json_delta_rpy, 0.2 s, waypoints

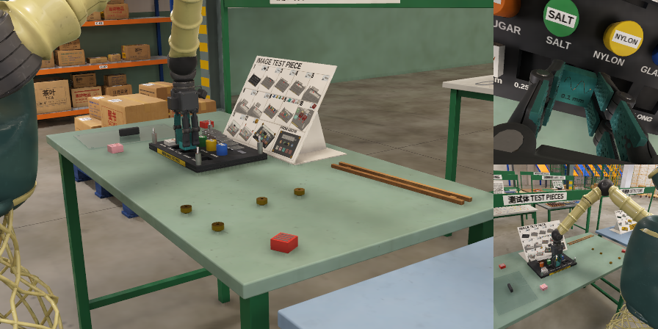R 694 123 59, 0 0 -100, -15 -99 0, 37. Base. Camera -268 -1333 466, 61 75 -27, 77 -64 -3

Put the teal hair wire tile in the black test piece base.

{"arm": {"position": {"x": -0.5, "y": 0.6, "z": -3.2}, "grip": 0.00}, "base": {"forward": 0.1, "left": 0.0, "turn_left": 0.0}}
